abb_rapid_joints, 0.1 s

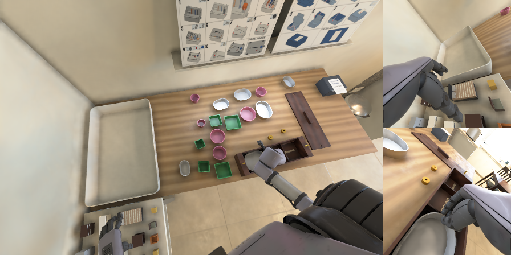R joints -37 22 100 -13 -76 121, 143 -490 853, 2 6 -100, -25 -97 -6, 3, tips 15 37 124, 21 55 125, 5 55 125, -12 42 55, -28 40 51. L joints -52 0 139 0 -43 0, 224 271 1000, 12 0 -99, -99 0 -12, 96, tips 15 12 123, 26 -105 124, 5 -106 125, -16 -106 122, -40 -102 103. Torso joints 642. Base. Head -31 68. Camera 209 -30 1731, 33 -20 -92, -52 -85 0
T_ROB_R: MoveAbsJ [-37.3,22.4,100.1,-12.7,-76.3,121.2], vmax, fine, tool0;
T_ROB_R: g_MoveTo 3.5;
T_ROB_R: Set_thumb [14.7,36.8,123.7];
T_ROB_R: Set_index [21.2,55.4,125.3];
T_ROB_R: Set_middle [5.0,55.1,124.5];
T_ROB_R: Set_ring [-11.7,42.5,55.4];
T_ROB_R: Set_little [-27.7,39.9,50.7];
T_ROB_L: MoveAbsJ [-51.6,0.2,138.6,0.0,-42.8,0.1], vmax, fine, tool0;
T_ROB_L: g_MoveTo 96.0;
T_ROB_L: Set_thumb [15.0,12.0,123.1];
T_ROB_L: Set_index [25.9,-105.4,124.4];
T_ROB_L: Set_middle [5.0,-106.2,125.3];
T_ROB_L: Set_ring [-16.1,-106.3,121.7];
T_ROB_L: Set_little [-39.7,-102.0,103.2];
Set_torso [642.5];
Set_base [0.0,0.0,0.0];
Set_head [-31.4,67.6];

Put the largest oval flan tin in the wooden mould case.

T_ROB_R: g_MoveTo 16.6;
T_ROB_R: Set_thumb [14.7,30.9,123.8];
T_ROB_R: Set_index [21.7,63.8,124.8];
T_ROB_R: Set_middle [5.0,60.5,124.6];
T_ROB_R: Set_ring [-11.7,39.8,62.8];
T_ROB_R: Set_little [-27.7,38.8,55.5];
Set_base [0.1,-0.1,0.0];
Set_head [-31.2,67.6];
